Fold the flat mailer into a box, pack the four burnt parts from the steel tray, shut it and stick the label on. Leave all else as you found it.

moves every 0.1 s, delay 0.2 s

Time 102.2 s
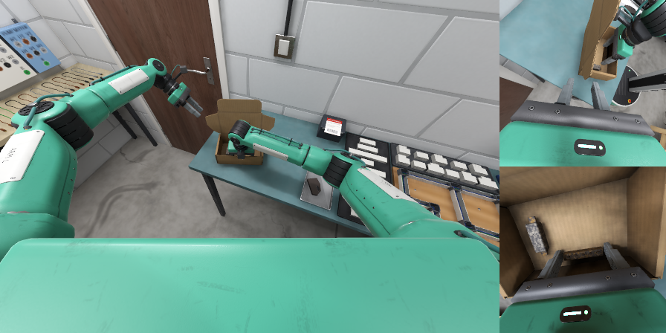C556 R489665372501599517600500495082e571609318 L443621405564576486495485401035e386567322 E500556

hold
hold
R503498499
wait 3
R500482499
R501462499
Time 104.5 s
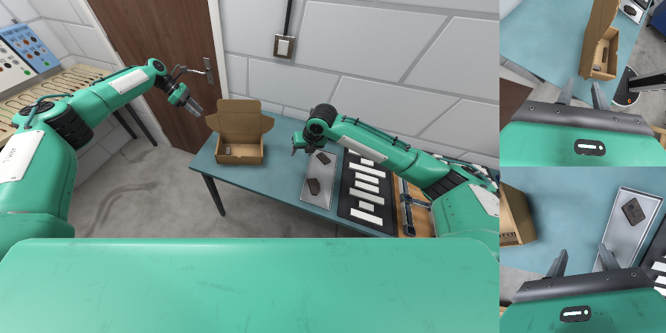C556 R558638350499598518600500505061e635592288 L443621405564576486495485401035e385567322 E500556

R525531470499497499500
R514532483
R505526493500499500497
R500514498500500500497
hold
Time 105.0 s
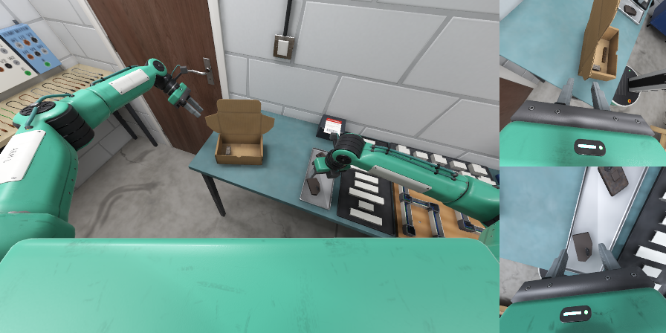C556 R569650337499599517600500509060e645590273 L443622405564576486495485401035e385567323 E500556

R500499499
hold
hold
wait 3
R498499499
hold
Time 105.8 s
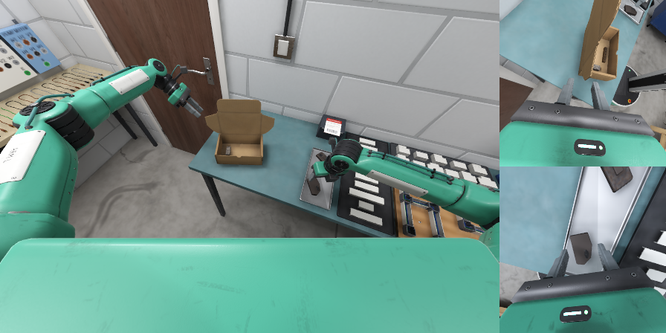C556 R569653336499599517600500508058e645590272 L443622405564576486495485401035e385567323 E500556

hold
hold
R499507493500499500503
R499516488500498500500
R500521488
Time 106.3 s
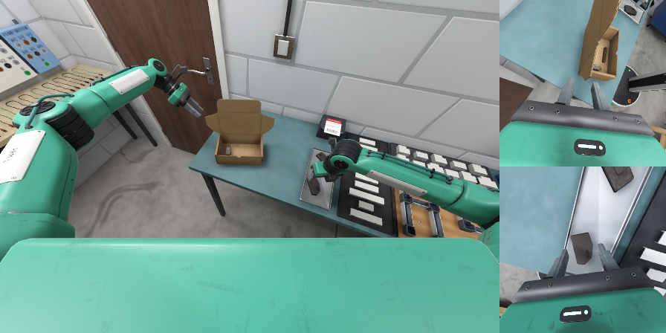C556 R569654335499599517600500509061e645591272 L443622405564576486495485401035e385567323 E500556

R500521491501499500500
R499518495
R499514497
R500507499
R500502499
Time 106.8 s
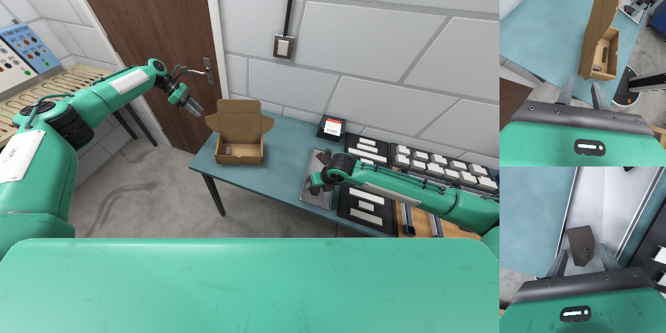C556 R568665332498598517599500511061e645594270 L443622405564576486495486401035e385567323 E500556

hold
R500499499500500500496
hold
R500499499500500500496
hold
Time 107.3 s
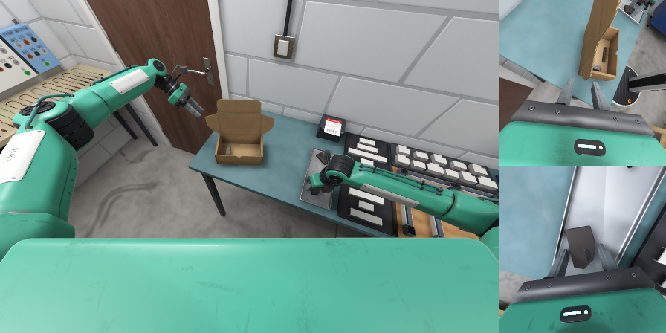C556 R569665332498598517599500511053e645594269 L443622405564576486495485401035e385567323 E500556

R500499499500500500496
hold
R499499499500500500496
hold
R500499499500500500496
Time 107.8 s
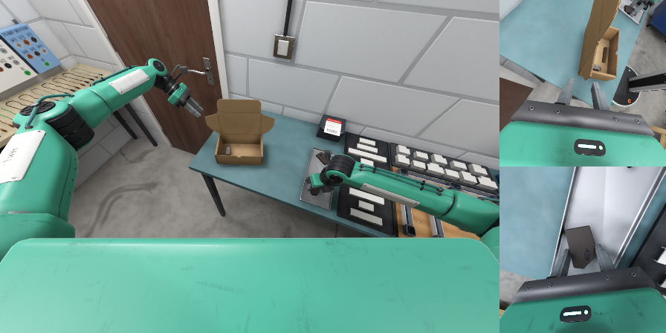C556 R569665332498598517599500511047e644594270 L443622405564576486495485401035e385567323 E500556

hold
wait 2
R499481500
R498462501
R494450506500501500500e501485514
R488447514500502500500
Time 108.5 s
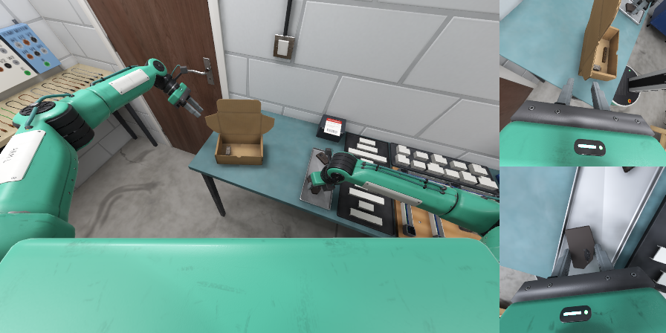C556 R568657332498598517599500511047e645592270 L443622405564576486495485401035e385567323 E500556

R478455527500503500500
R469469539500503500500
R464484546500503500500
R462494548500504500500
R461498548501504500500
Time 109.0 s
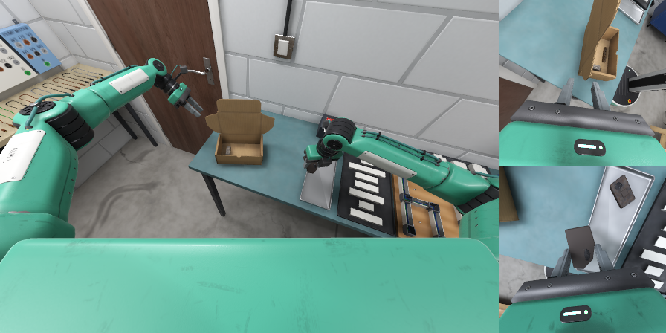C556 R556638349499599517600500506047e634593289 L443621405564576486495485401035e385567323 E500556

R459499546501503500500
R454500539501503500500
R449500532501503500500e448502537
R443499524501503500500e446501533
R440499516501503500500e444502528
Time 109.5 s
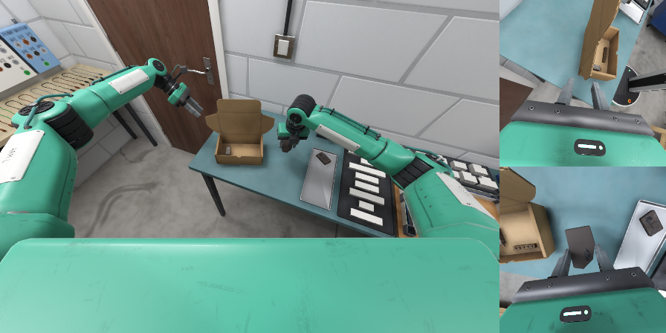C556 R532638372500599516600500499047e609597311 L443621405564576486495486401035e385567322 E500556

R439500511501503500500e443501524
R439500510
R439501510
R442504511
R455521511
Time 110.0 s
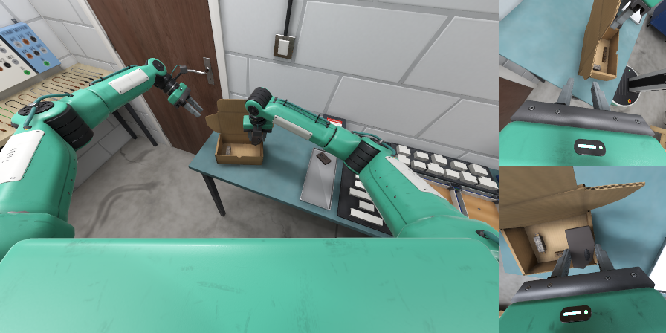C556 R499638380501599517600499495047e578597324 L443621405564576486495486401035e385567322 E500556

R470540510
R487551506e479514494
R498550502
R503540500
R503527499
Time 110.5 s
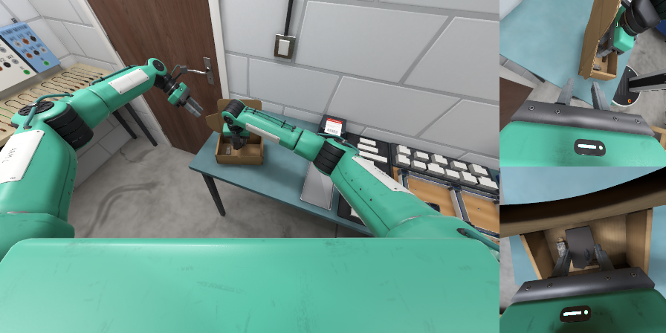C556 R484660385501599517600500495047e561602323 L443621405564576486495486401035e386567322 E500556

R502512499
R501503499500500500510
R501499499500500500507
hold
hold
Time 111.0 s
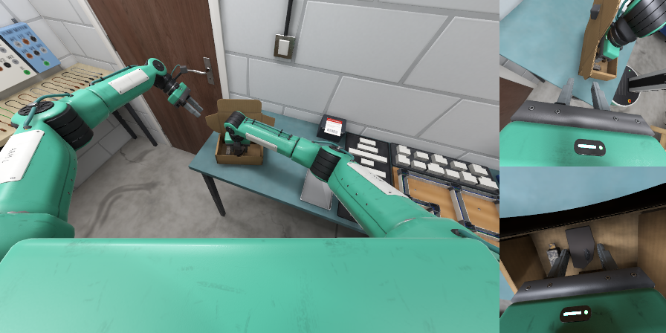C556 R485665385501599517600500495054e560605322 L443621405564576486495486401035e386567322 E500556

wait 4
R502499499
hold
R502499498
hold
hold
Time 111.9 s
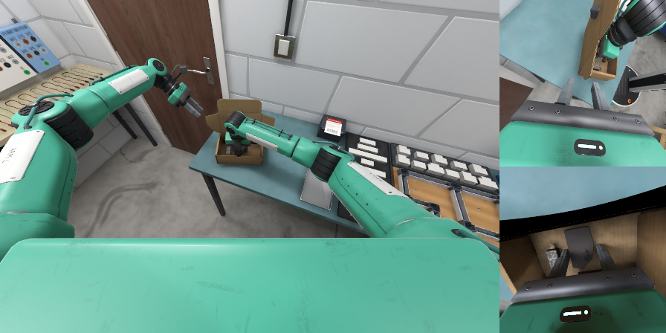C556 R485665385501599517600500495054e561605322 L443621405564576486495485401035e386567322 E500556

R500482498
R501463498
R504448497
R510446495e513479510
R528458492e530485505
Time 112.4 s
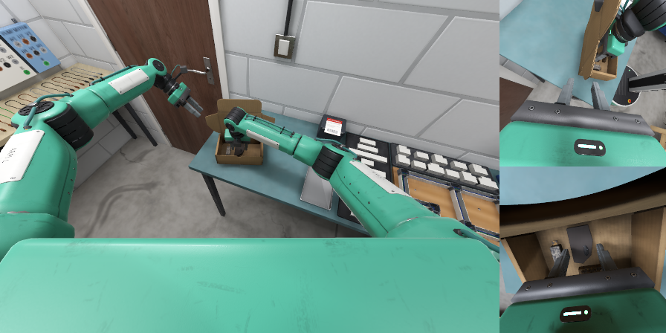C556 R486652384501598517600500496054e564601324 L443621405564576486495485401035e386567322 E500556

R548475488e546495497
R560488486499499500500
R563494486500498500500
R563498486500494500500
R563498487499491500500
